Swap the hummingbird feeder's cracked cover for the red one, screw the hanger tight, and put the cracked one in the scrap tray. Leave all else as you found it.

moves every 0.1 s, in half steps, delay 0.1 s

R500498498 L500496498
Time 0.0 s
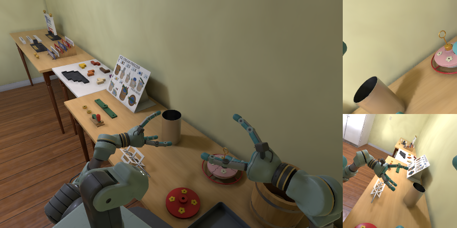C534 R540605371432507573574509567142t500418647i571541647m429541647e600667319 L493656449588507546545508411142t500582647i571459647m429459647e405712412

Le481488505
Le449466512
Le418442518
Le402424521
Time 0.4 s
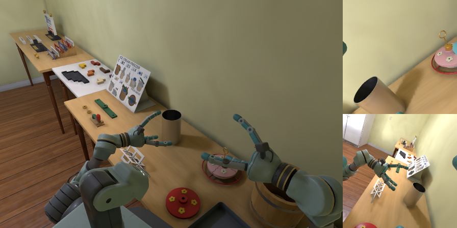C534 R540605371432507573574509567142t500418647i571541647m429541647e600667319 L493656449588507546546508411142t500582647i571459647m429459647e403710413

Le402412521
Le408406520
Le416402518
Le426398518
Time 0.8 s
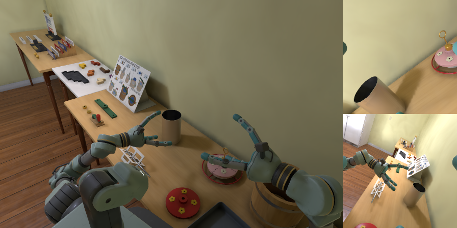C534 R540605371432507573574509567142t500418647i571541647m429541647e600667319 L493656449588507546546508411142t500582647i571459647m429459647e389699416

Le436400515
Le446402515
Le456408513
hold
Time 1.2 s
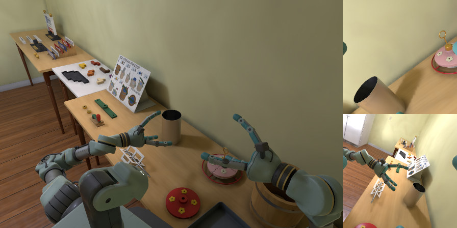C534 R540605371432507573574509567142t500418647i571541647m429541647e600667319 L493656449588507546546508411142t500582647i571459647m429459647e379684418

hold
hold
hold
hold
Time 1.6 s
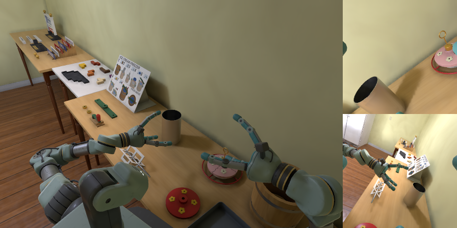C534 R540605371432507573574509567142t500418647i571541647m429541647e600667319 L493656449588507546546508411142t500582647i571459647m429459647e375676419

Rt500501500i499500500m501500500 L500498498502500501500t500499500i499501500m501500500
Rt500509500i492496500m508496500 L500498500510500508500t500491500i492505500m508505500
Rt500512500i490494500m510494500 L502500501521502518500t500488500i490506500m510506500
Rt500511500i491494500m509494500 L508500506540506538500t500489500i490505500m510506500
Rt500508499i491495499m509495499 L511502512561512557500t500492500i491505500m509505500
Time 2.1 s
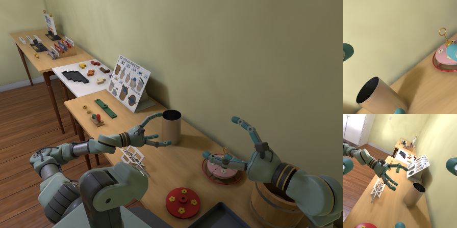C534 R540605371432507573574509567128t500428647i562536647m438536647e600667319 L493656449588509546545515412128t500572647i562464647m438464647e375675419

Rt500506500i491495500m509495500 L516502517579518574500t500494500i490505500m510506500
R499498496t500505500i491495500m509495500 L517504519592524583500t500495500i490506500m510506500
Rt500506500i490494500m510494500 L519504520597532588500t500495500i491506500m510505500
R498498499t500507500i490494500m510494500 L519504520598538592500t500493500i490506500m510506500
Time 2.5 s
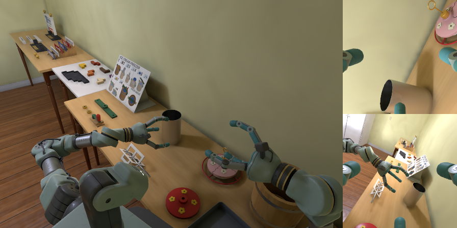C534 R540605371433507573574509567107t500436647i552530647m448530647e600667319 L495658452586523545524559423105t500564647i551470647m449471647e377666424

R495506505501500496500t500508500i490494500m510494500 L519504520598546592500t500492500i490506500m510506500
R491520514499502488500t500508500i490494500m510494500 L519504520596552592500t500492500i490506500m510506500
R483542533497504478500t500508500i490494500m510494500 L521506520594560591500t500492500i490506500m510506500
R473562552495506468500t500508500i490494500m510494500 L521504520591564589500t500491500i489506500m510506500
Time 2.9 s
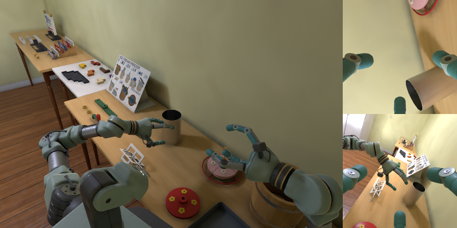C534 R540607372433509574574507567082t500446647i540523647m460523647e600667319 L498659456581541542475589461082t500555647i540477647m460477647e384660429

R466580566492506459500t500508500i489494500m511494500 L521504520588572586500t500491500i490505500m510505500
R461592577493506452500t500511500i489494500m511494500 L521504520586576584500t500489500i495503500m505503500
R460600582492506448500t500512500i489494500m511494500e492482527 L522504522584582583500t500488500i496502500m504502500
R458602582491506447500t500512500i489494500m511494500e490482535 L522506522579586582500i499501500m501501500
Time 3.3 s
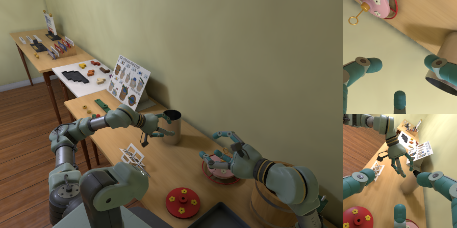C534 R535619382439524575576494564055t500457647i528516647m472516647e600665320 L501661459572558537433573515059t500543647i530483647m470483647e393655434

R458604584491504447500t500512500i495497500m505497500 L522506522574592579500t500496499i493504498m507504498
R456604584489504447500t500513500i495497500m505497500 L524506521570596578500t500496500i499500500m501500500
R456604584489502447500t500513500i497498500m503498500 L523504519567602574500t500495498i495503498m505503498
R456604584489502447500t500502499i495497498m505497498 L523504519563606573500t500497500i502499501m497499501
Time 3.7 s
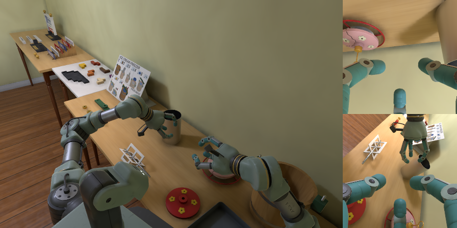C534 R529635395449543575574476563033t500473647i520512647m480512647e599662325 L504663462561573531432528568048t500535647i526485646m474485646e404651439

R458604584489502447500t500506497i489493495m511493495 L522504522558610570500
R456604584489502445500t500502499i498498499m502498499 L522506522553614568500i503498501m497498501
R457604586487500446500t500509498i494496497m506496497e455468579 L524506521546618565500
R457604586487500446500t500512496i490494494m510494494 L524506521542620562500
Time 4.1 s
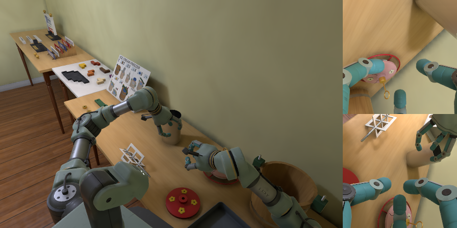C534 R522653409466560572564459565017t500480645i513507644m487507644e593655337 L507665466545586523485482597050t500533646i528484647m472484647e419646442

R457606586486498448500t500512495i486493492m514493492 L524508521537624559500
R457606586486498448500t500496503i508505504m492505504 L524506521532626556500
R456604584486498448500 L523506519525628554500
R456604584486498448500 L523506519520630551500
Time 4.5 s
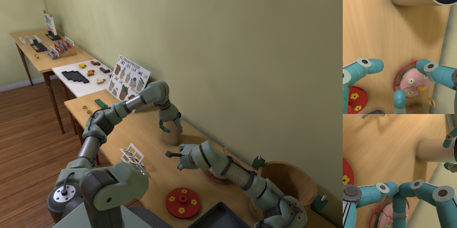C534 R517667421480571567553450569008t500486644i510505643m490505643e586651347 L510666469531594515543472586050t500533647i528483647m472483647e429644442

R456604584486496448500 L524506521515632548500
R456604584484496448500e394448583 L524508521509634545500
R458600582484496450500e385444579 L523508519503630540500
R463592577485496454500e381444571 L523506517498622535500
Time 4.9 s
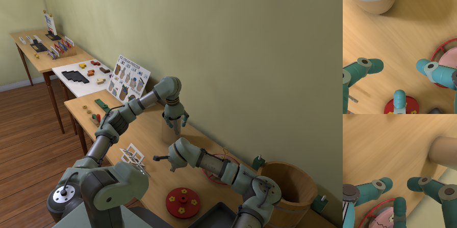C534 R510684434499579561537444574024t500480647i517510646m483510646e572646360 L513668473514599507591484537050t500533647i528483647m472483647e445641441

R471574560487498462500 L517504510496600528500
R478554544489498472500 L512504505496574519500
R488530526 L506502501496546511500
R493514512
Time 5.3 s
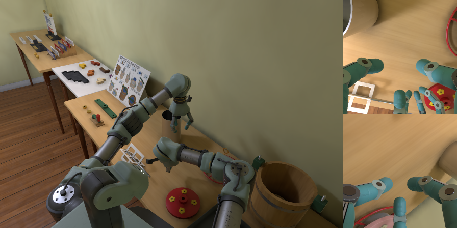C534 R506695443514582555525443578024t500480647i517510646m483510646e556639369 L515669475502600500599498488050t500533647i528483647m472483647e460638436

hold
hold
hold
hold
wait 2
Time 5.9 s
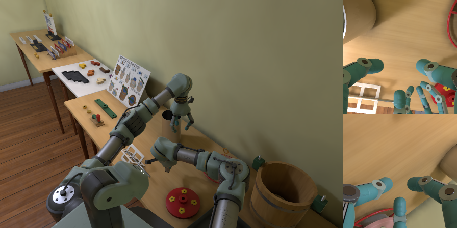C534 R506697444516582555523443579024t500480647i517510647m483510647e552639370 L515670475500600500598500481050t500533647i528483647m472483647e464637435

R501496496 L498494492
R501494494 L498492490
hold
hold
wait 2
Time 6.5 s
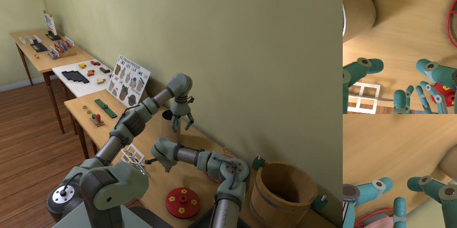C534 R506696444516582555524443579024t500480647i517510646m483510647e553639370 L515669475500600500598500481050t500533647i528483647m472483647e463637435

hold
B500503494
B499509482
B498517467
L495498495 B498524453
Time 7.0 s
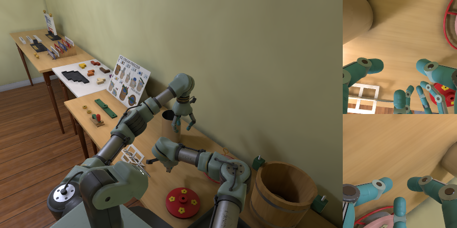C534 R508696444517582554526443578024t500480647i517510647m483510647e553639369 L519669474500600500598500478050t500533647i528483647m472483647e464637436

B498529441
B498534431
B497538424
B498540419
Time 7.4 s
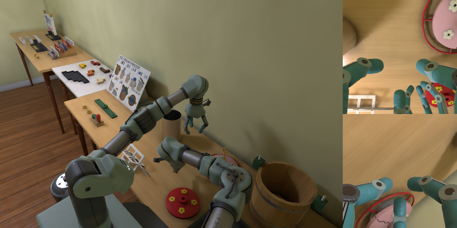C534 R520696442526582551538443573024t500480647i517510647m483510647e551639362 L535669470500600500593500462050t500533647i528483647m472483647e474637441

B498540418
L497496497502500500500 B498539420
B498537425
B498534433
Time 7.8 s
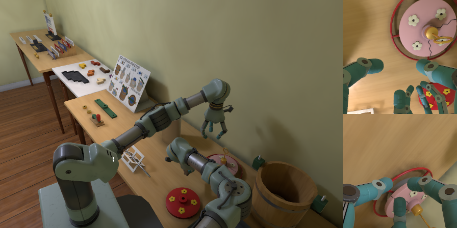C534 R534696436537582543554443562024t500480647i517510647m483510647e548639351 L555669461500600500582500443050t500533647i528483647m472483647e490637446

L497496495 B498529443
B498522455
B499515469
B499508484
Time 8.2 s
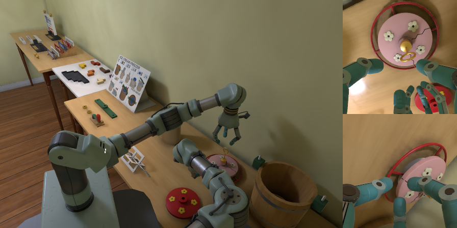C534 R543696431543582537562443554024t500480647i517510647m483510647e544639344 L568669452500600500572500431050t500533647i528483647m472483647e502637447

hold
hold
R498496499500500498500
hold
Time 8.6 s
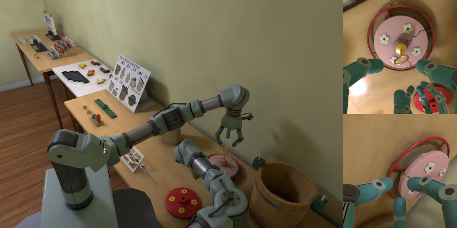C534 R545696430544582537563443552024t500480647i517510647m483510647e543639342 L569669450500600500571500430050t500533647i528483647m472483647e504637447

hold
hold
hold
hold
R501508498 L496512493
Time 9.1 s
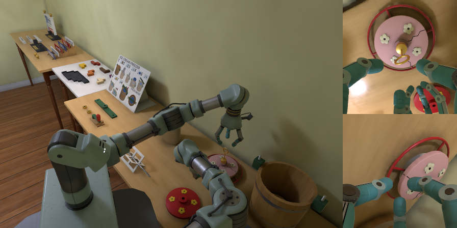C534 R544696430544582536563443553024t500480647i517510647m483510647e542639343 L569669451500600500571500430050t500533647i528483647m472483647e504637447

R504524501500502500500 L498534490t500497500i497502500m503502500
R512546507500504500500 L498572490t500496499i494504498m506504498
R517560512 L498606492t500497500i497502500m503502500
R523566517 L497622495t500499500
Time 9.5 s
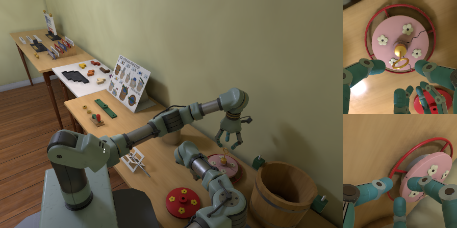C534 R546700431545582536563443552024t500480647i517510647m483510647e542640344 L569675450500600500571500430042t500530646i525486646m475486646e504640448

R525562519502502500500 L497624495t500495499i494504498m506504498
R525552517 L497604495500500500500t500498500i498501500m502501500
R522540513t500505500i497498500m503498500 L497580497t500497499i495503498m505503498
R514526509i496498500m504498500 L497550497t500492498i490505497m510505497
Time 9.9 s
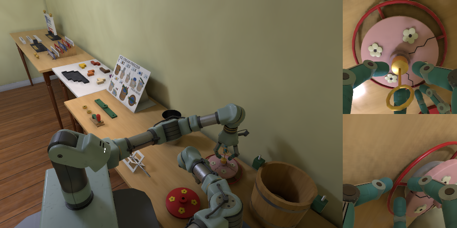C534 R549710434545582536564443551024t500480647i517510647m483510647e541647346 L569693450500600500571500430035t500527646i522488646m478488646e502655450

R509514504500500500500i496498500m504498500 L495528497t500497501i498501501m502501501
R502506501t500503498i496498498m504498498 Lt500498501i499500502m501500502
Rt500507497i491495496m509495496 Lt500503501i502499501m498499501
Rt500501500i499499500m501499500 L497498497t500494498i492505497m508505497
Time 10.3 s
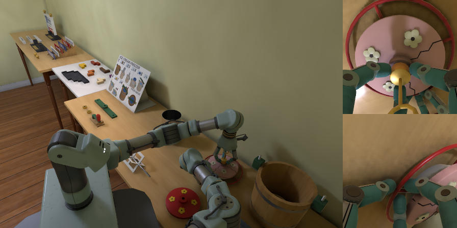C534 R551712435545582536564443551013t500486646i513507646m487507646e541650347 L569698450500600500571500430028t500523646i519489646m481489646e502660449

Rt500499501i501501501m498501501 L497496497500492500500t500488495i485509492m515509492
Rt500503498i499498499m501498499 L497496497500460500500t500486494i482510491m517510491
Rt500506497i493495496m507495496 L497494497500420500500t500490496i487508493m512506494
Rt500505498i495496497m506496497 L497494497500386500500
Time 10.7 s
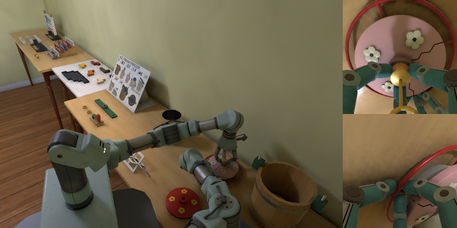C534 R551713435545582536564443551010t500486646i511507645m489507645e540650347 L569698450500600500576500436022t500521645i517491645m485491645e502660450

Rt500505498 L497494497500372500500i486506494m510507495
L497496497500398500500m508510495
Rt500504498i498498499m503497498 Lt500489495i482504492m509513493
Ri499498500m502498499 L497496497t500488494i480506490m511515491
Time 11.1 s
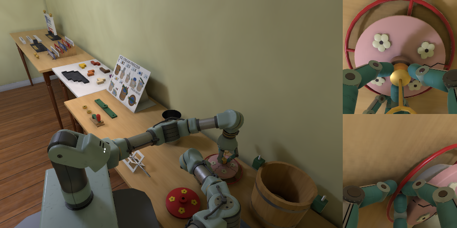C534 R551713435545582536564443551007t500487646i509506644m490506645e541651347 L569698450500600500599500487022t500520645i518492645m487489645e501657451

Rt500503499i500498500 Lt500491496i486504493m508511494
Rm501498500 Li488505494
Rt500502499 Li489505495m511508494
Rt500502499i501499500m499499500 L497496497502492500500
